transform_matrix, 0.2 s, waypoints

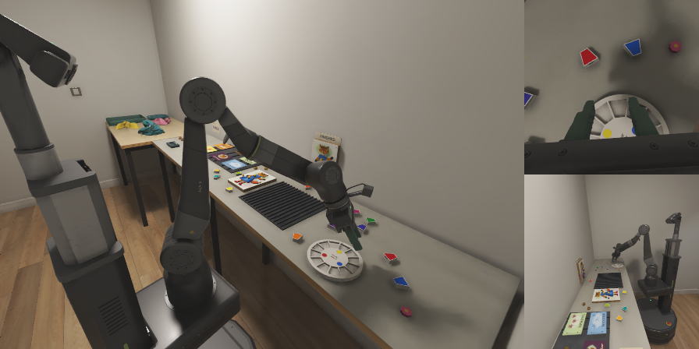R 412 -373 885, 23 -45 -86, -90 -45 -1, 45. Base. Camera -177 -565 1342, 65 64 -40, 70 -72 -1
matrix: 0.382 -0.895 0.229 0.412 -0.775 -0.446 -0.447 -0.373 0.502 -0.007 -0.865 0.885; gripper: 0.045
base: 0.000 0.000 0.000

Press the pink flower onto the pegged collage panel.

matrix: 0.288 -0.943 0.168 0.393 -0.813 -0.333 -0.477 -0.424 0.506 0.001 -0.863 0.880
